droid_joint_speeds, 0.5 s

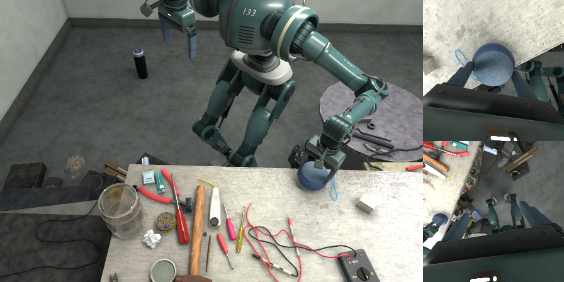R joints 129 4 -98 73 -51 97 -111, 414 40 1177, 0 0 -100, 0 -100 0, 110. L joints -41 57 49 114 70 -102 -1, 254 522 865, 1 -1 -100, 2 -100 1, 86. Torso joints 365. Camera 898 690 1699, -44 -46 -77, -73 69 1

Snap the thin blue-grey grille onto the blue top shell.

[0.00, 0.00, 0.00, 0.00, 0.00, 0.00, 0.00, 0.00, 0.00, 0.00, 0.04, 0.02, 0.02, -0.04, 0.01, 0.27, 0.000]
